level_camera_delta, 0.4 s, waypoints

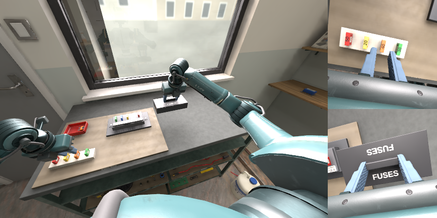R 37 339 513, -11 93 35, 96 0 29, 59. L -384 413 237, -9 95 31, 96 0 28, 24. Base. Camera 505, 0 62 78, 100 0 0

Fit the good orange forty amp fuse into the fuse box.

R500500500500500500490 L498545514500499500500 B500500500
